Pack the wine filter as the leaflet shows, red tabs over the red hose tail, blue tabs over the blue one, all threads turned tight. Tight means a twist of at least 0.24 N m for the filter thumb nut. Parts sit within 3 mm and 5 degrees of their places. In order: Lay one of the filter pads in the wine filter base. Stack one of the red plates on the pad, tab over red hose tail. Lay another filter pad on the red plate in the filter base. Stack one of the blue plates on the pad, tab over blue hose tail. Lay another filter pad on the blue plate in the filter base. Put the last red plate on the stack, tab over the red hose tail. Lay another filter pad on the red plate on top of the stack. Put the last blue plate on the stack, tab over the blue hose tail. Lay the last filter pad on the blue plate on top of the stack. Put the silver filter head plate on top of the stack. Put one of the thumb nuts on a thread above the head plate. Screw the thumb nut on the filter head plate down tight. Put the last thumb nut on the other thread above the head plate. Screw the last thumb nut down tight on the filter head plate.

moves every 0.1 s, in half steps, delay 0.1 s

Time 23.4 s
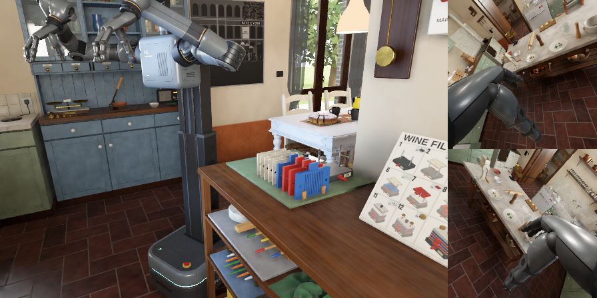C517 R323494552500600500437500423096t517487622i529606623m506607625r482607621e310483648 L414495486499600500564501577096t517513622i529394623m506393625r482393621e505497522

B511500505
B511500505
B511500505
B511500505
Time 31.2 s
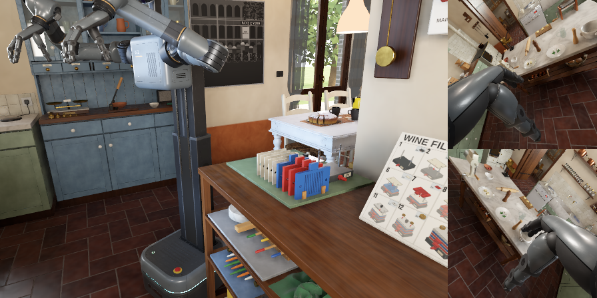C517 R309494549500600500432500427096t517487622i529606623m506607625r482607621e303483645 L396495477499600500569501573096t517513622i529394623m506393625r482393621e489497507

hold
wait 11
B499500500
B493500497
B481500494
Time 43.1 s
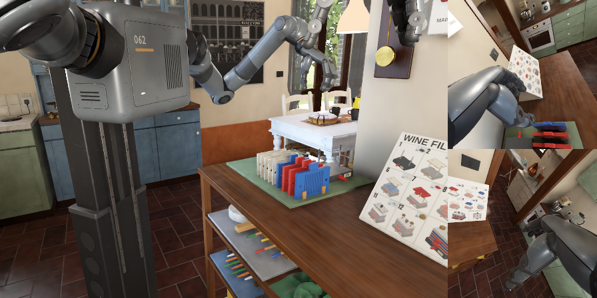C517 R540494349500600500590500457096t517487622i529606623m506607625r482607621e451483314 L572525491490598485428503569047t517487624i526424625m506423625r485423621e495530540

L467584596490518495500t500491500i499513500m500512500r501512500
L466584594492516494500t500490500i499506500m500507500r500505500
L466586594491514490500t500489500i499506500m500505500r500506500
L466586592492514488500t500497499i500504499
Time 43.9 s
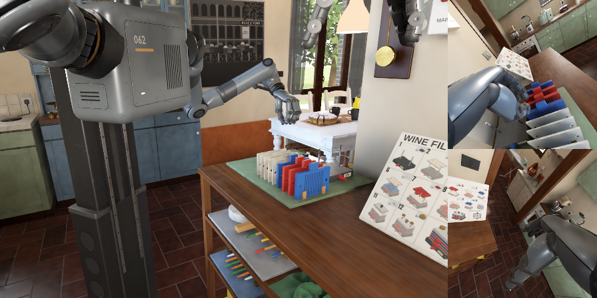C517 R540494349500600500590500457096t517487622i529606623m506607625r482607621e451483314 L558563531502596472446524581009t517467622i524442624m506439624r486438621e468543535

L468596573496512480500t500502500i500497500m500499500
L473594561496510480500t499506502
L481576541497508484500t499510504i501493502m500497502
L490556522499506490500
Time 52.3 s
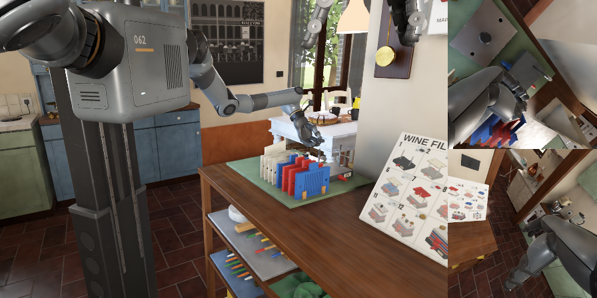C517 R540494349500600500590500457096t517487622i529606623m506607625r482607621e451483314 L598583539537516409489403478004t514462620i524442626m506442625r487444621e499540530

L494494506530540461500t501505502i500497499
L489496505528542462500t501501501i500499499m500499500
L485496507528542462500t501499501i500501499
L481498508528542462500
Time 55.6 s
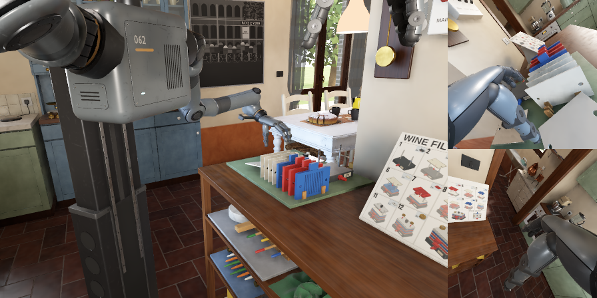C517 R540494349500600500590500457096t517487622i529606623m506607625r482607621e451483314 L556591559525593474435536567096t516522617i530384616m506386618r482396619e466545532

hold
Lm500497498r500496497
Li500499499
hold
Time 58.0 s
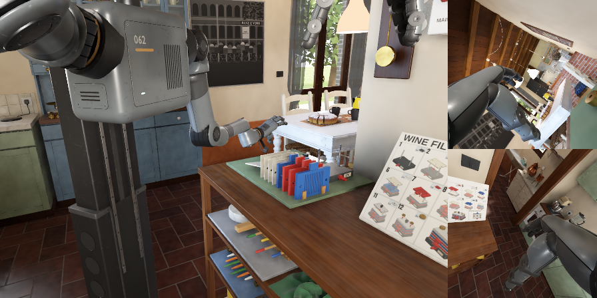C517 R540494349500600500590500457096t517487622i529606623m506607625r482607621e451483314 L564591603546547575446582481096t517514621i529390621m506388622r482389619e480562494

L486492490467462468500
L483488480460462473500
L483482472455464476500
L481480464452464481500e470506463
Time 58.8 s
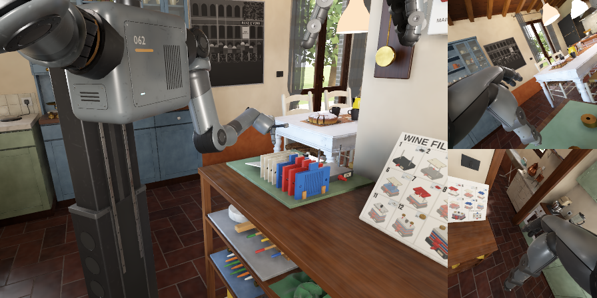C517 R540494349500600500590500457096t517487622i529606623m506607625r482607621e451483314 L556587591525580555502556417096t517517619i530390621m506388622r482389619e486561475

L480486448447462506500e514500517
L477488446449460510500e520498531
L477490446450458514500e535494531
L478494450452456515500e559486521
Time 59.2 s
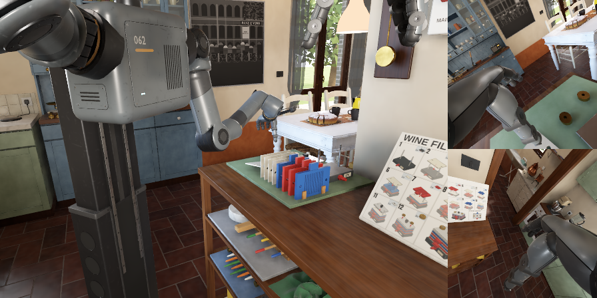C517 R540494349500600500590500457096t517487622i529606623m506607625r482607621e451483314 L550585577509596525527522406096t517517619i530390621m506388622r482389619e488561477

L479502452455454518500e576478510
L479510454458452521500e581470504
L484520461467452521500e569470508
L485530473476456518500e554474511
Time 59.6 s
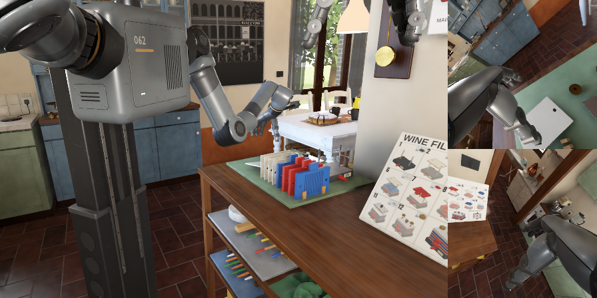C517 R540494349500600500590500457096t517487622i529606623m506607625r482607621e451483314 L546587565494600493556497418096t517517619i530390621m506388622r482389619e502557480

L486542483487468512500e541478498
L490552486494484506500e521488487
L492556488
L493554490
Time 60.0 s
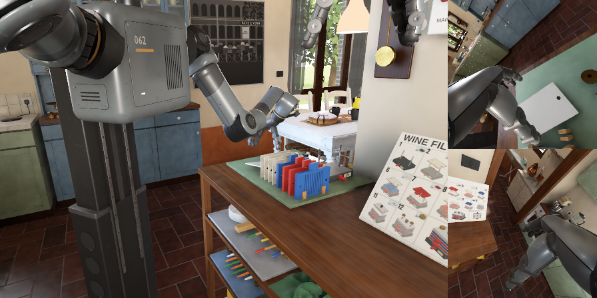C517 R540494349500600500590500457096t517487622i529606623m506607625r482607621e451483314 L543597561489598482572495431096t517517619i530390621m506388622r482389619e510552479

L494538494
L497518499
hold
hold
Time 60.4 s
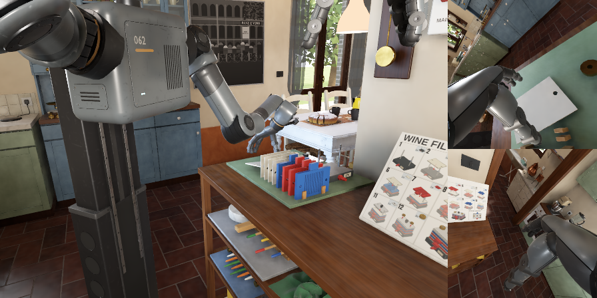C517 R540494349500600500590500457096t517487622i529606623m506607625r482607621e451483314 L542603559489598482572495430096t517517619i530390621m506388622r482389619e508553478

hold
L499500498
L497506499
L497510499
L497510497
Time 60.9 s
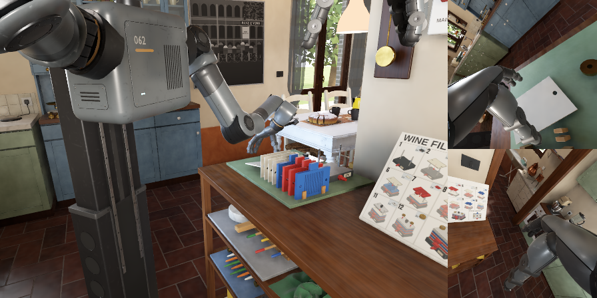C517 R540494349500600500590500457096t517487622i529606623m506607625r482607621e451483314 L542604559489598483572495430096t517517619i530390621m506388622r482389619e508553478

L497510497
L497510497
L497510497
L497510497
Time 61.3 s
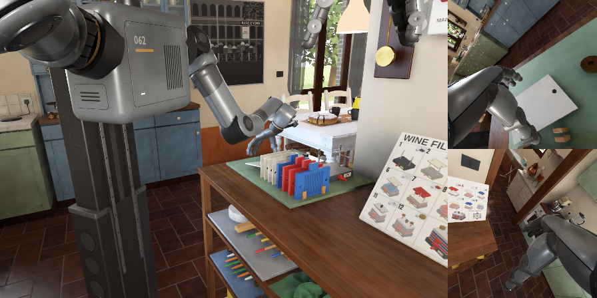C517 R540494349500600500590500457096t517487622i529606623m506607625r482607621e451483314 L541606559489598482572495430096t517517619i530390621m506388622r482389619e508554478

L497510499
L499510498
L499510498
L497510497
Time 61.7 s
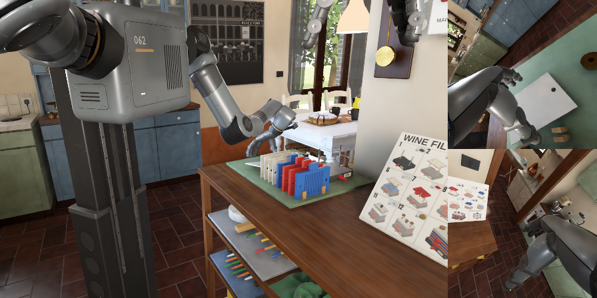C517 R540494349500600500590500457096t517487622i529606623m506607625r482607621e451483314 L541609558489598483572495430096t517517619i530390621m506388622r482389619e507554477

L497510497
L499510498
L499510498
L497510499
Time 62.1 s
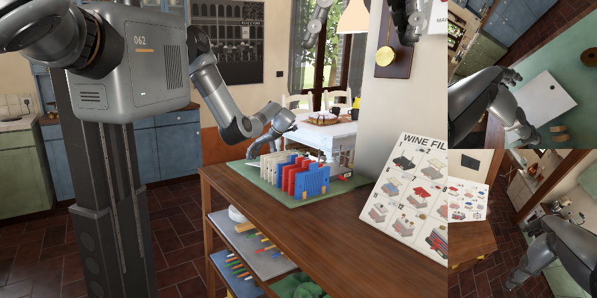C517 R540494349500600500590500457096t517487622i529606623m506607625r482607621e451483314 L541611558489598482572495430096t517517619i530390621m506388622r482389619e507554477

L497510499
L499510498
L499510498
L499510498
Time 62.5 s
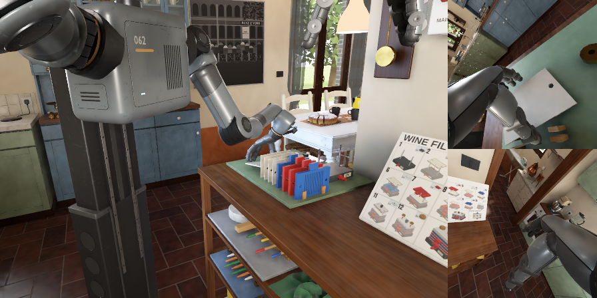C517 R540494349500600500590500457096t517487622i529606623m506607625r482607621e451483314 L540613557489598483572495430096t517517619i530390621m506388622r482389619e506554477

L499508498
hold
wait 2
Lt500495502i500504502m500505502r501505502
hold
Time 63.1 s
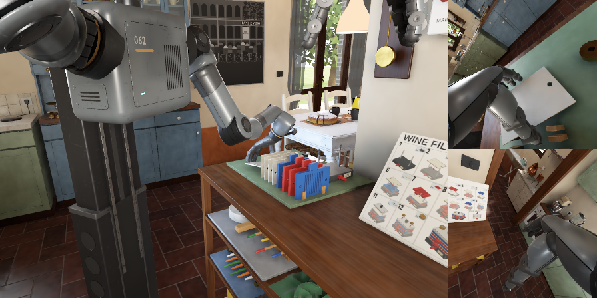C517 R540494349500600500590500457096t517487622i529606623m506607625r482607621e451483314 L540615557489598483572495430096t517517619i530390621m506388622r482389619e506555477

Lt500495502i500504502m500505502
Li500503502m500504501r500504501
Lm500504500r501506501
Lt500499501i500503501m500506500r501506500
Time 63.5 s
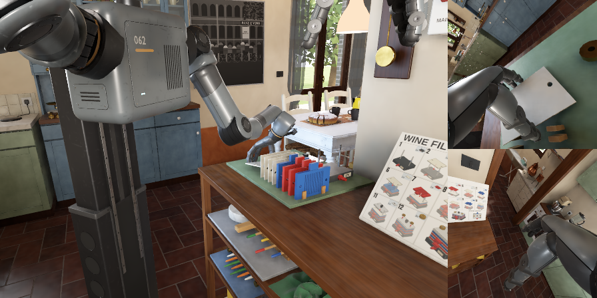C517 R540494349500600500590500457096t517487622i529606623m506607625r482607621e451483314 L540615557489598483572495430096t517512622i529394623m506394624r482394621e506555477

Lt500499501i500503501m500505500r500505500
Lt500502499m500506500r500499500
Li499506500m500501500
hold
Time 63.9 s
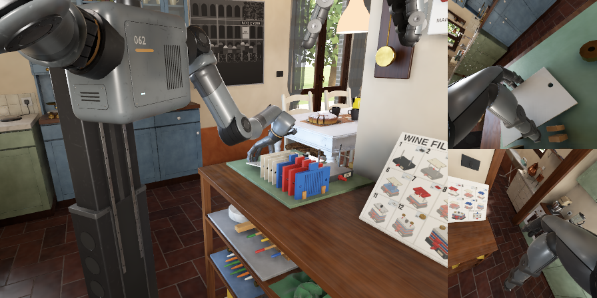C517 R540494349500600500590500457096t517487622i529606623m506607625r482607621e451483314 L540614557489598483572495430096t517514622i529397624m506399624r483399621e506555477

Li499505500
Lt500508496i500502501m500504500r500501500
Lt500494503i499510503m500508501r500503501
Lt500479506i499519502m500513500r500505501
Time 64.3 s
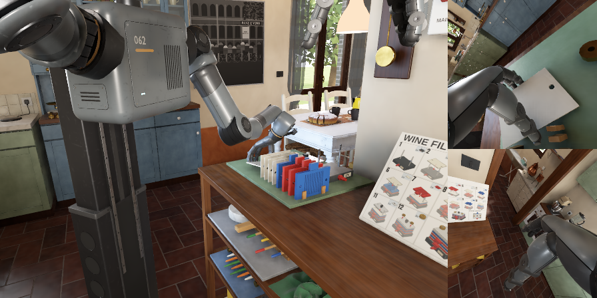C517 R540494349500600500590500457096t517487622i529606623m506607625r482607621e451483314 L540615557489598483572495430096t517516620i528402625m506400624r482397621e506555477

Lt500472507i499520501m500511500r500505501
Lt500471506i498523499m500517498
Lt502465502i498524497m500516498r500503500
Lt502465502i498526496m500517498
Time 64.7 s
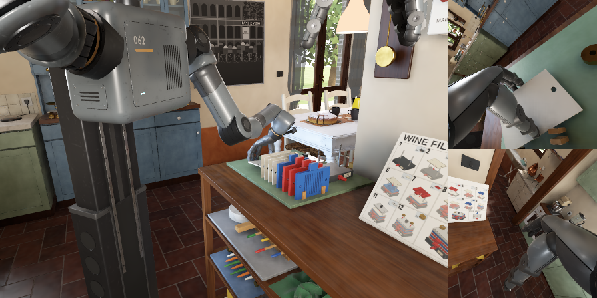C517 R540494349500600500590500457096t517487622i529606623m506607625r482607621e451483314 L540613558490598483572495431078t516506624i527412626m506412624r483402622e506554477

R504502499 Lt502465501i498525495m500515498r500503500
Lt503463500i498525495m500512498r500503500
L501516491m500509499r500503500
Lt503464499m500508499r500503500
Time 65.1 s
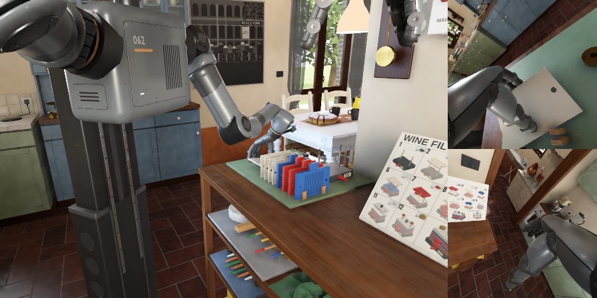C517 R540494348500600500590500457096t517487622i529606623m506607625r482607621e451483314 L540612558492598482572494431058t515499625i526421624m506427623r483405622e506554478

Lr500503500
hold
Lr500503499
hold
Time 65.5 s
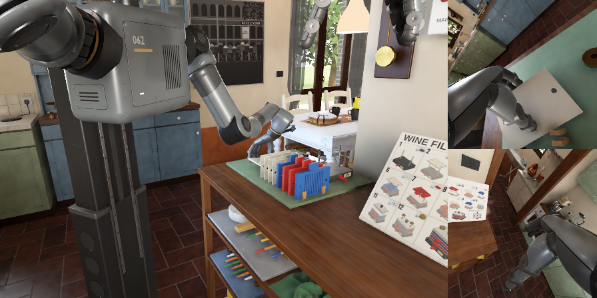C517 R540494349500600500590500457096t517487622i529606623m506607625r482607621e451483314 L540612558492598481573493432055t515498625i526422624m506429623r483409622e506554478

Lr500504499
L503518491502502506500t503474500i499517497m500504499r500504500
L503514491499502504500t503481501i499514499m500502500
R507500502 L502512493496502501500t503486501i499512499m500501500r500503500
L503506495494502495500t502489501i499510499r500503500
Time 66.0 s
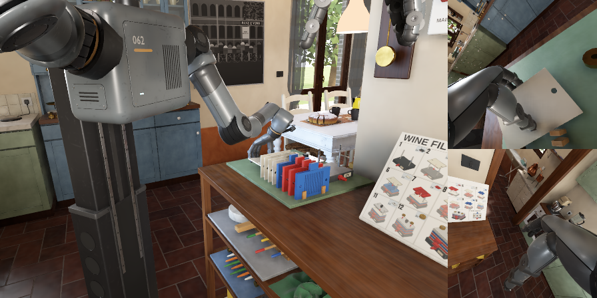C517 R540494349500600500590500457096t517487622i529606623m506607625r482607621e451483314 L540612558493598481573492432055t515497625i526422624m506429623r484414621e507554478

L503500495494500494500t502492501i499509499m500501500
L503496495491500492500t501495500m500500501r500502500
L505494496491500490500t501498500i499507500m500499500r500502500
L506494498491498490500m500501500
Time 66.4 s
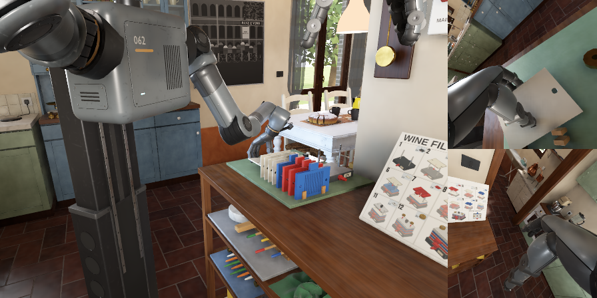C517 R540494349500600500590500457096t517487622i529606623m506607625r482607621e451483314 L540612558498597475573484433049t516491626i526423624m506428624r484417621e507554478

L501494502491498492500t500500499i500504500r500502500
L499494503494498494500m500502500
R499500503 L497496503t500500499i500502500r500502500
Lt500499499i500502500m500502500
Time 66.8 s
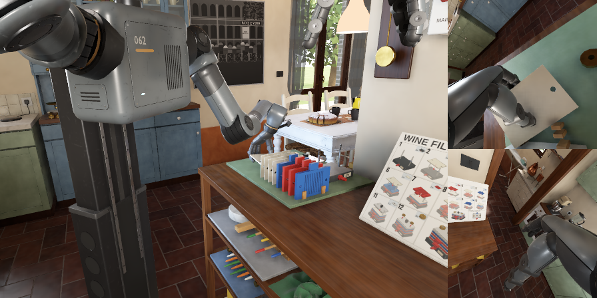C517 R541494349500600500590500457096t517487622i529606623m506607625r482607621e451483314 L541610558505595469572475436044t517490625i526431624m506429624r484419621e508554479

Lt500507498i500500501m500501501r500503500
Lt500503499i500502501m500503501r500505500
Lt500498499i500503501m500503501r500505500
Li500505500m500505500r500505500
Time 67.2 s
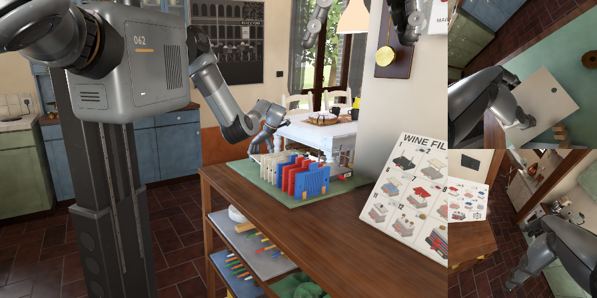C517 R540494349500600500590500457096t517487622i529606623m506607625r482607621e451483314 L540610558505595469572475436046t517494624i525431625m506431624r485422621e508554479

Lt500494500i499506500m500505500r500505500
Lt500493500i499506500m500505500r500505500
L502500499t500493500i499505500m500505500r500505500
R499500498 Lt500493500i499506500m500505500r500505500
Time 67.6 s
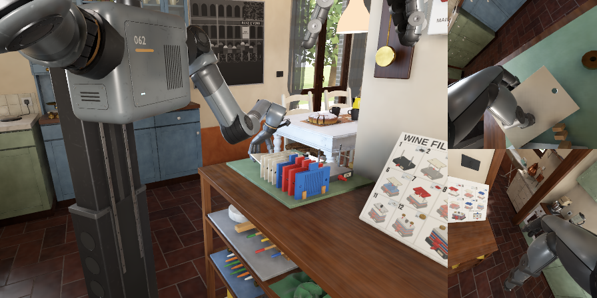C517 R540494349500600500590500457096t517487622i529606623m506607625r482607621e451483314 L540610558505595469573475436034t517487624i525438625m506437625r485428621e508554479

Lt500497500m500505500r500505500
Lt500493500i501486499m500488500r500497500
L499500498t500498500i502482499r499491500
L500498500497500499500i502479498m500486500
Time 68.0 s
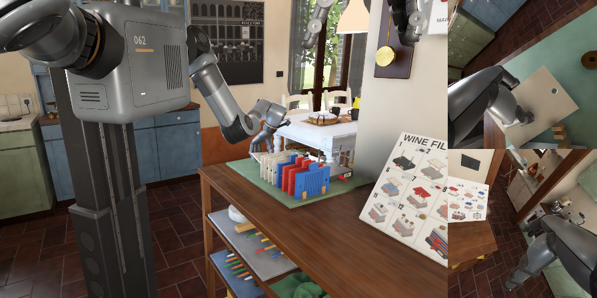C517 R540494349500600500590500457096t517487622i529606623m506607625r482607621e451483314 L541610558505595469573475436027t517484624i525440625m506440625r486433621e508554479

L501496502494498495500t500502500i501489500m500490500
L499494504494498495500t500499500i500500501m500497500r500501500
L499492504492496494500i500505501
L500488506491496492500t500496500i500503500m500504500r500504500
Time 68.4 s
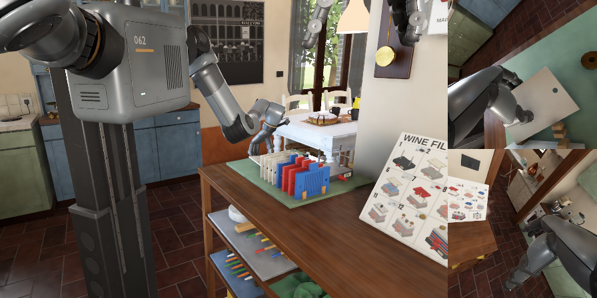C517 R540494349500600500590500457096t517487622i529606623m506607625r482607621e451483314 L541609558508594466573471437043t517482624i526421625m506424625r485424621e508554480

L502488506491496492500i499506500m500504500r500504500e516492510
L500488506489496493500t500495499i500502499m500501499r500505500e521488508
L502488506489496491500t501491498i500505499m500502499r500504500e523486512
L500488506489494491500t501491498i500504499r500504500e521486512
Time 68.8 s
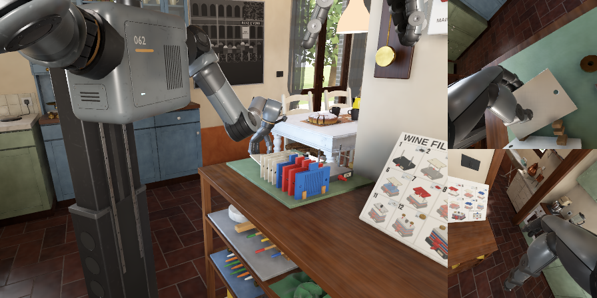C517 R540494349500600500590500457096t517487622i529606623m506607625r482607621e451483314 L541607559514590460573463442033t517478624i526427625m506428625r485429621e512552482

L500488506489494491500t501491499i500504500m500503500e523484512
L500490506489496491500t499502501i500501501m500502501r500503500e523484512
L500490506489496493500t499501502i500502501m500504501r500505500e521486512
L499492504492496494500t499501501i500503500m500504500r500505500e518486511
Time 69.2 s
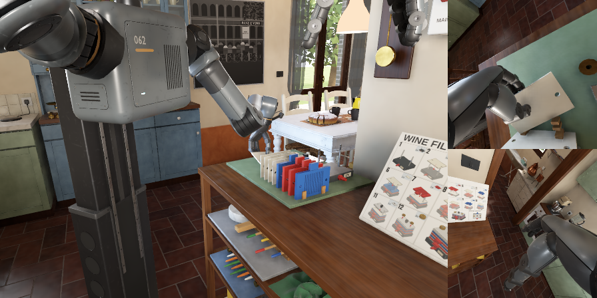C517 R540494349500600500590500457096t517487622i529606623m506607625r482607621e451483314 L542604560522585453572453449022t518469622i526431624m506430624r486433621e516548485

L499492504492496494500t500498501i500505500m500505500e518486509
L501496502494498495500t500497500i500505500m500505500e515488508
L499496503497498497500t500501500i500502500m500501500
Lt500495499i500502500m500501500
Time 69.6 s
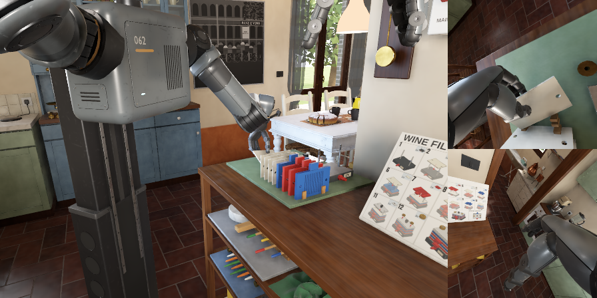C517 R540494349500600500590500457096t517487622i529606623m506607625r482607621e451483314 L542603561527581448571447454018t517470624i525435625m506436625r486437621e520546487

Lt500499500
Lt500495499i500503500m500502500
Lt500501500i500501500m500501500
Lm500501500
Lt500498501i500504500m500504500r500504500
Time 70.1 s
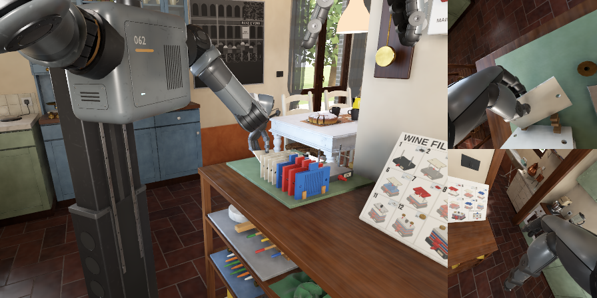C517 R540494349500600500590500457096t517487622i529606623m506607625r482607621e451483314 L542602561528581448571446454012t517467623i525438625m506437625r486437621e520545487

Li500505500m500505500r500505500
Lt500496500i500505500m500505500r500506500
Lt500494500i499506500m500505500r501506500
Lt500494500i499505500m500505500r501506500
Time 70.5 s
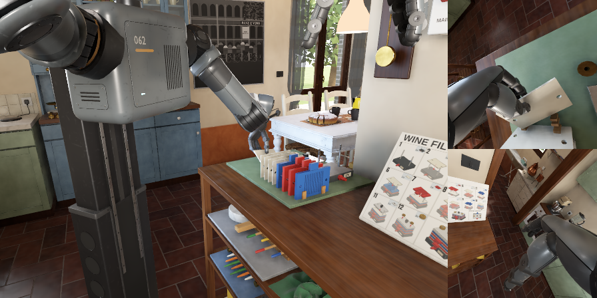C517 R540494349500600500590500457096t517487622i529606623m506607625r482607621e451483314 L542602561528581448571446454006t517465624i524443625m506442625r486442621e520545487

Lt500499500i499506500m500505500r500500499
Lt501490497i500505498m500502499r500504498
L502500499498500501500t503476489i499511494m500505496r500506498
Lt505464481i499517490m500508494r500505498
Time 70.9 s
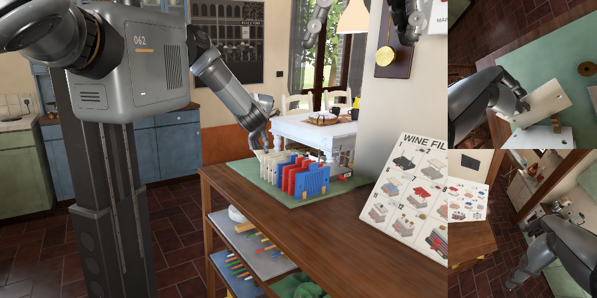C517 R540494349500600500590500457096t517487622i529606623m506607625r482607621e451483314 L542602561528581448571446454001t517464624i524447625m506445625r487444621e520545487

Lt506464480i499519490m500510494r500506498
Lt505466482m500510495r501507497
Li498521490r501506497
hold
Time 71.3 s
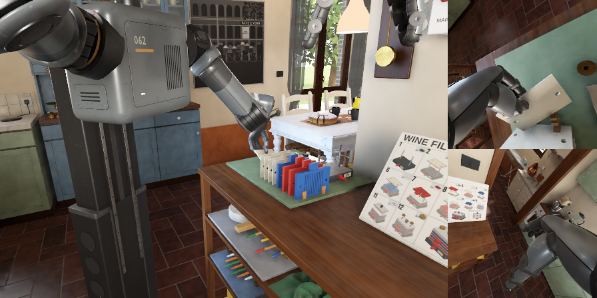C517 R540494349500600500590500457096t517487622i529606623m506607625r482607621e451483314 L542602561528580447571446454000t516460623i524446624m506445624r487444621e520545487

hold
L499492503
L497484505
L495474506e516486499
L495466506i498521489r500504499e527476498
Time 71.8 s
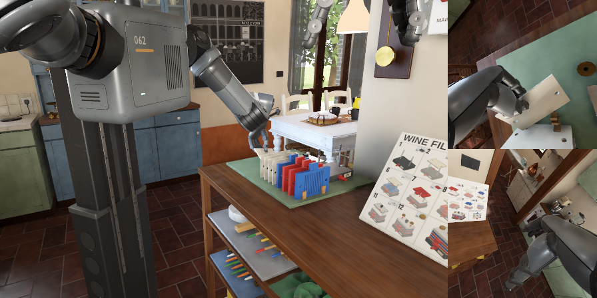C517 R541494349500600500590500457096t517487622i529606623m506607625r482607621e451483314 L542601562528580447571446454000t516460623i524446625m506446624r487445620e521545488

L497462505e523480499
L497466505500500500500e519482500
L499480503e513486500
hold
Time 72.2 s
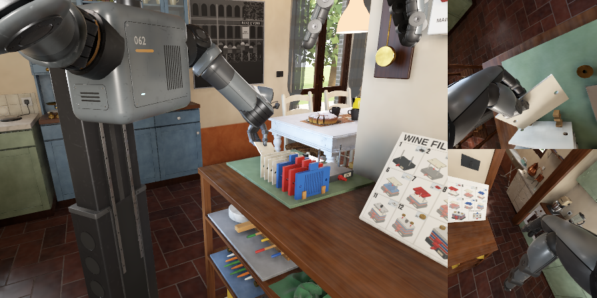C517 R540494349500600500590500457096t517487622i529606623m506607625r482607621e451483314 L541593563528581448571446454000t516460623i524446624m506446624r487446621e525541487

hold
hold
L504480513500504492500e516484510
L515460529499508484500e529466525
